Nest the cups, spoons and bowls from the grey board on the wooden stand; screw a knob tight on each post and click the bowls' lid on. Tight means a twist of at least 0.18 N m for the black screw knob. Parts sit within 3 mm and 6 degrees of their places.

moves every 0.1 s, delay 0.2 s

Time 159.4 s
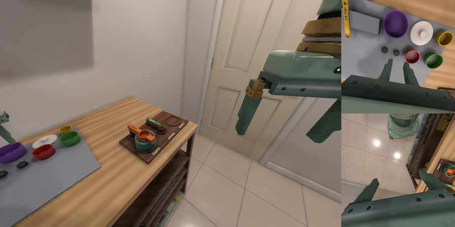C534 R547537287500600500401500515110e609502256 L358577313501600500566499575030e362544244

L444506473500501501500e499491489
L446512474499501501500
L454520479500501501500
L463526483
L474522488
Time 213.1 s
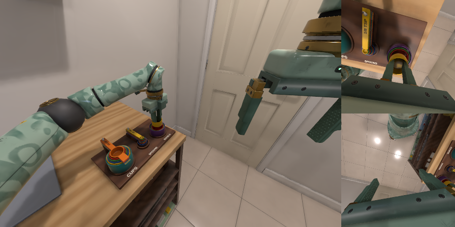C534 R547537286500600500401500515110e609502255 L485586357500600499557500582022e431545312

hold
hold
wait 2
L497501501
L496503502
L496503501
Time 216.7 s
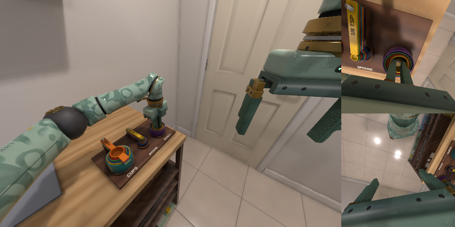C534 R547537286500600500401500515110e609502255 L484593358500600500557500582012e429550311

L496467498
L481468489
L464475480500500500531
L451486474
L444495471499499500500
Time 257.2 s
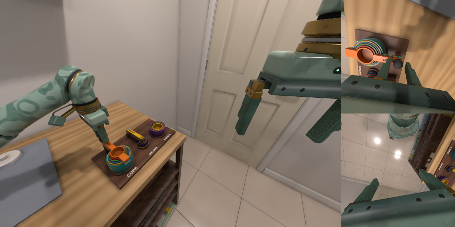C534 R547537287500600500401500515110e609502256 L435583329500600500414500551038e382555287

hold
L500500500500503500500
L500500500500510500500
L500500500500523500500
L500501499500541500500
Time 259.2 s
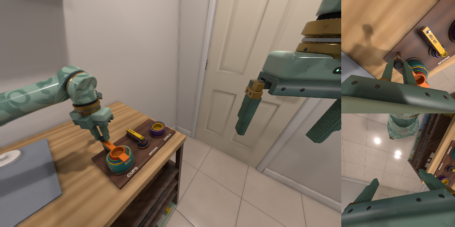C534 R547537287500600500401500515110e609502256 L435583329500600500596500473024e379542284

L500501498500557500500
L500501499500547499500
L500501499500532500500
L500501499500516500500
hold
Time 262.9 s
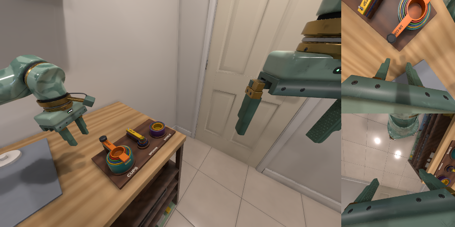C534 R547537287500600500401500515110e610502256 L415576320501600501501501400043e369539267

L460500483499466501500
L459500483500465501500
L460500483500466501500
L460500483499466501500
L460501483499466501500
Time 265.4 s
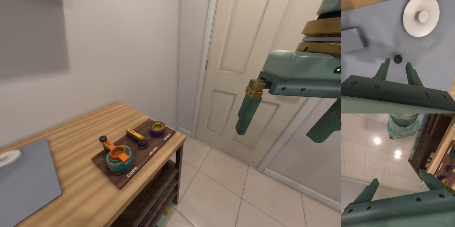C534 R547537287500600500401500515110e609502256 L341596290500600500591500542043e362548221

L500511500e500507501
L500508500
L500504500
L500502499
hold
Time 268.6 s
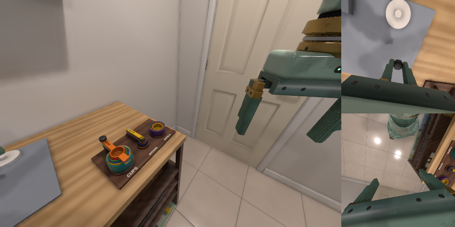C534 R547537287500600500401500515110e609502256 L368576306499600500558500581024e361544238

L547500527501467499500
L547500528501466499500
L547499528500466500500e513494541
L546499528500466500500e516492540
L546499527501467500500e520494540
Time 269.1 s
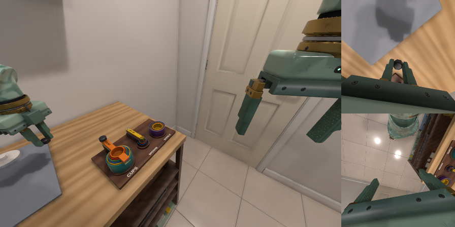C534 R547537287500600500401500515110e609502256 L394576321500600500500500600024e365543258

L547500528501466499500
L547500528501467499500
L546500528501467500500
L547499528501467500500
L549500529501470499500
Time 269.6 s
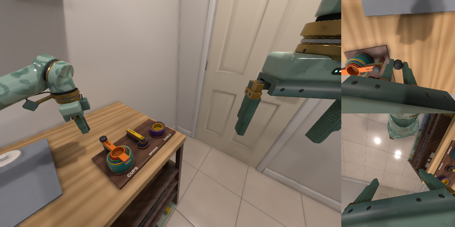C534 R547538287500600500401500515110e609502256 L419577336500600500442500581024e377541281

L550501530501473499500
L546508528500480500500
L538515523501489500500
L524518515501495499500
L512516508
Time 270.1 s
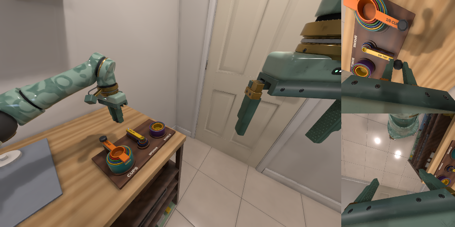C534 R547538287500600500401500515110e609502256 L447579353499600499409500541024e402544303

L504510504
L501504501
L500500500
hold
hold
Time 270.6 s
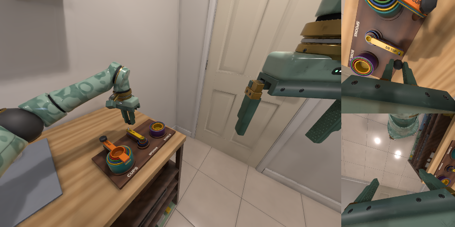C534 R547538287500600500401500515110e609502256 L452585356500600500408500538024e405547304

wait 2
L499500498
L499500496
L498500494
L498500494
L498500494
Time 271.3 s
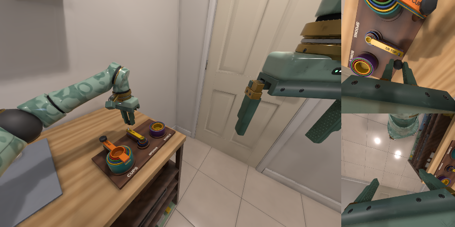C534 R547538287500600500401500515110e609502256 L452585355500600500408500538024e404547303

L498500494
L498501494
L498501494
L499501495
L499501495
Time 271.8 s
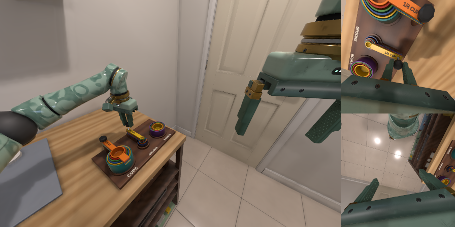C534 R547538287500600500401500515110e609502256 L451586352500600500408500538024e401548302

L499502496
L499504498
L500505500
L500505500
L500505499
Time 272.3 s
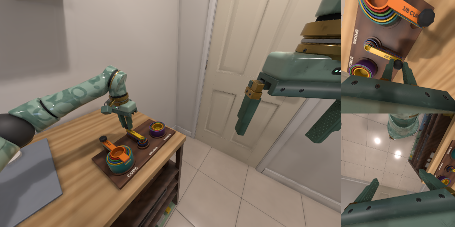C534 R547538287500600500401500515110e609502256 L451588351500600500408500539024e400550301

L500505499
L500500500
hold
hold
hold
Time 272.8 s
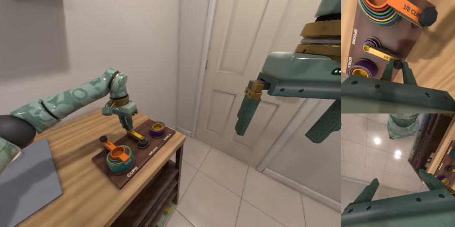C534 R547538287500600500401500515110e609502256 L451589351500600500408500539024e400550302

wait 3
L499500500500508500500
L499500500501521500500
L499501500501536500500
L499501500500548501500
L499501500500554501500
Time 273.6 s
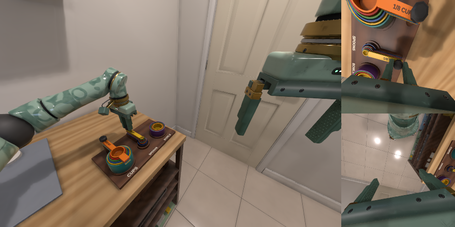C534 R547538287500600500401500515110e609502256 L451589351500600500423500564024e400549301

L500501500500556500500
L500501500500556500500
L500502499500556500500
L500501499500557500500
L500501499500556500500
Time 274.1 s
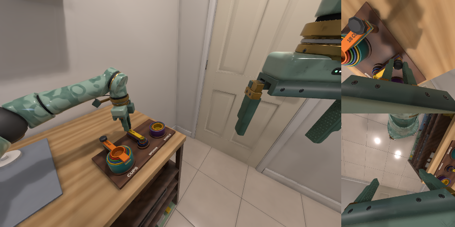C534 R547538287500600500401500515110e609502256 L450589351500600500515500599024e399543301

L500502499500556500500
L500502499500556500500
L500501499500556500500
L500501499500556500500
L500501499500557500500
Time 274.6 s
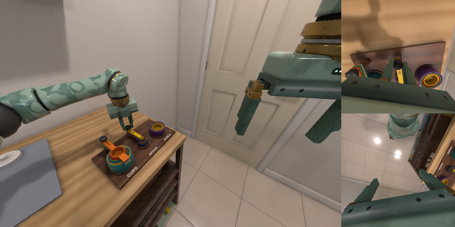C534 R547538287500600500401500515110e609502256 L450589352500600500593500537024e399538301

L500502498500555500500
L500502498500556500500
L500501498500556500500
L500501498499557500500
L500502498499556500500
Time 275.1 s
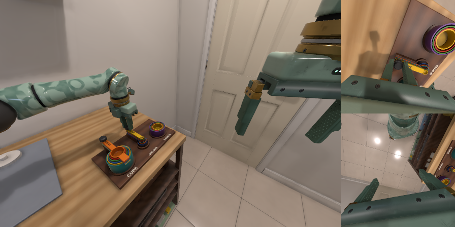C534 R547538287500600500401500515110e609502256 L451589352500600501578501438024e399535300

L500502498500557500500
L499501498500556500500
L499501498499555500500
L499502498499556500500
L499501498500556500500
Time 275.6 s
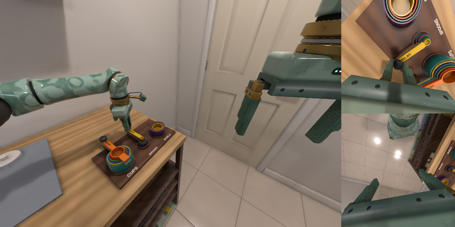C534 R547538287500600500401500515110e609502256 L451588351500600501496501400024e399532300

L499502498499556500500
L499502498499550500500
L499502498500540500500
L499501499500525500500
L499501499499511500500
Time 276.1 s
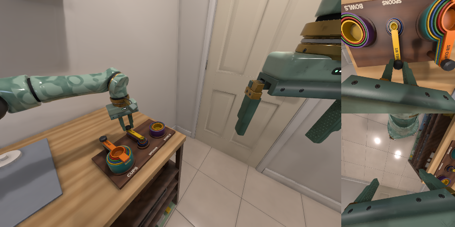C534 R547538287500600500401500515110e609502256 L451589351500600501415500448024e400529300

hold
hold
L500500500500500500500
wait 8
L500500499500486500514
L500501499500472500500
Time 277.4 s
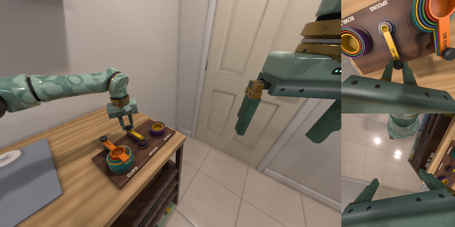C534 R547538287500600500401500515110e609502256 L451589351500600500407500463024e400529300

L500501499500459500500
L499501499500450501500
L499501499499445500500
L500499499500444500500
L500499499500444500500
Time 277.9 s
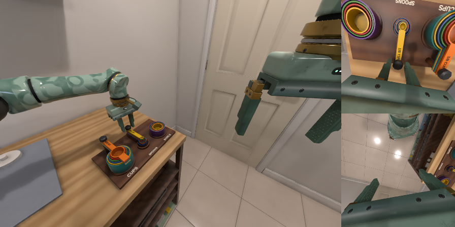C534 R547538287500600500401500515110e609502256 L451589351500600500442500419038e400530300

L500499500500444501500
L500499500500444501500
L500499500501445500500
L500499499501444500500
L500499499500444500500
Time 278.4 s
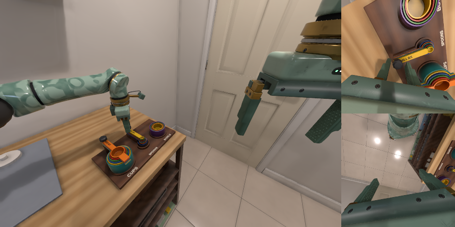C534 R547538287500600500401500515110e609502256 L451589351499600500542500409038e400533300

L500500499500444500500
L500500500500444500500
L500499500500444500500
L500499499500444500500
L500500499500444501500
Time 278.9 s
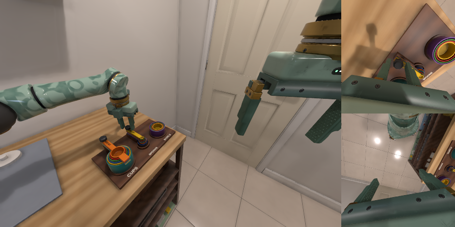C534 R547538287500600500401500515110e609502256 L451589351500600500600500501038e399537300

L500500500500444501500
L500500500500444500500
L500500499500444500500
L500500499500444500500
L500500499500445500500
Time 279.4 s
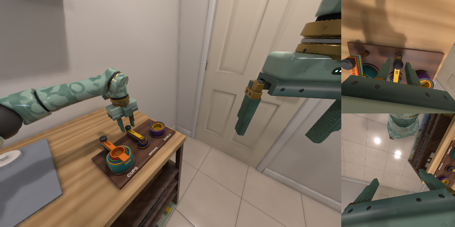C534 R547538287500600500401500515110e609502256 L451589351500600500549500587038e399542301

L500499500500444500500
L500500500500444500500
L500500499500444500500
L500500499500446500500
L500500500500455500500
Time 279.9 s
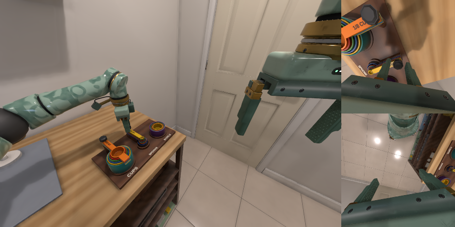C534 R547538287500600500401500515110e609502256 L451589351500600500459500591038e399546301

L500500500500466500500
L500499500500480500500
hold
L500499499500499500500
hold
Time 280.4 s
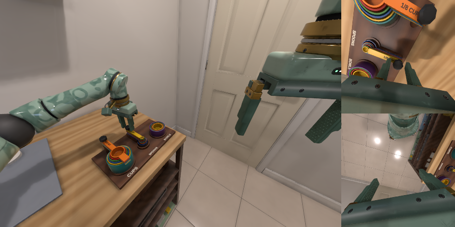C534 R547538287500600500401500515110e609502256 L451589351500600500408500539038e400549301

hold
hold
hold
L500499499500500500462
hold
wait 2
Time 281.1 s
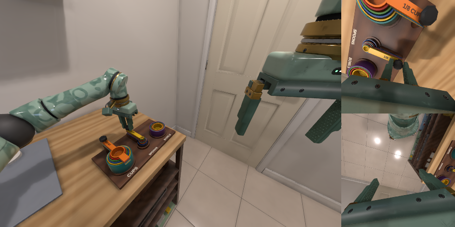C534 R547538287500600500401500515110e609502256 L451589351500600500408500539026e400549301

L500500499
L500501499
hold
L500502499
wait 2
L500502499500502500500
L500501499500513500500
L500501499500527500500
L500502499500541500500
L500502499500551500500
L500502499500556500500
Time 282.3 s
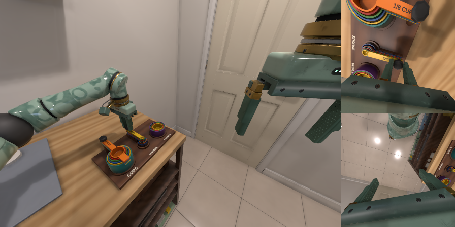C534 R547538287500600500401500515110e609502256 L451589351500600500418500557026e400548301

L500502499500556500500
L500502499500556500500
L500501499500557500500
L500502499500558500500
L500502499500556500500
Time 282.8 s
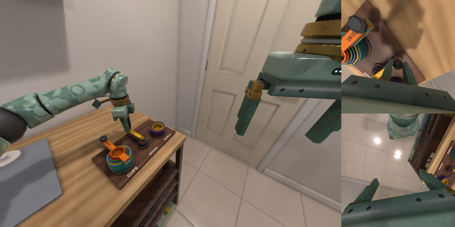C534 R547538287500600500401500515110e609502256 L451589351500600500513500599026e399542301

L500502498500557500500
L500502498500556500500
L500502498500557500500
L500501498500557500500
L500502498500556500500
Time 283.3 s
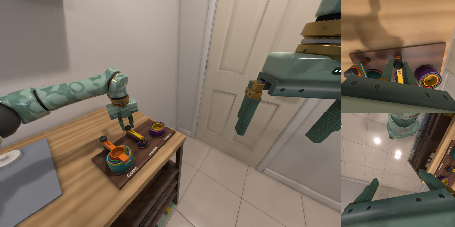C534 R547538287500600500401500515110e609502256 L451589351500600500588500548026e399539300

L500502498500557500500
L500502498500558500500
L500502498500558500500
L499502498499556500500
L499502498499557500500
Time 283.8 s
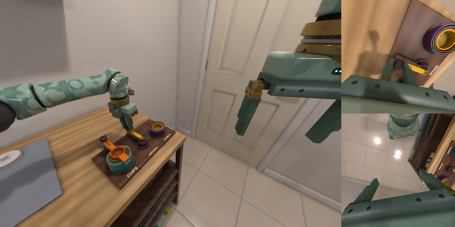C534 R547538287500600500401500515110e609502256 L451589351500600501579500439026e399534300

L499502499500557500500
L499502499500556500500
L499501499500556500500
L499502499500557500500
L499502499500557500500
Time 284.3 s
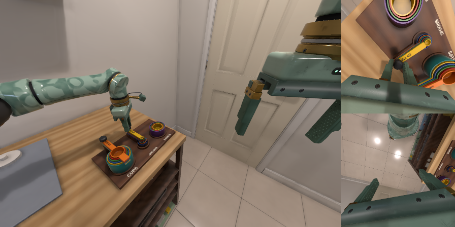C534 R547538287500600500401500515110e609502256 L451589351500600500488500401026e399531300

L499502499500555500500
L499502499500546500500
L499501499500535500500
L499501499500520500500
L499501499500507500500
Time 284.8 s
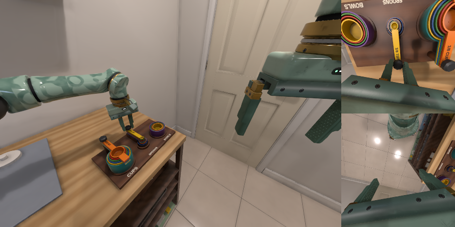C534 R547538287500600500401500515110e609502256 L451589351500600500412500452026e400529300

hold
hold
L500501499500493500514
L500501499500479500512
L499501499500465500500
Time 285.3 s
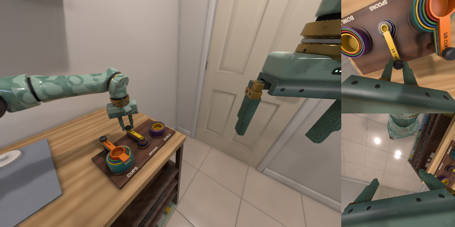C534 R547538287500600500401500515110e609502256 L451589351500600500407500463026e400528299

L499500499500452500500
L499500499500446500500
L499500499500443500500
L500499500500444501500
L501499499500444500500
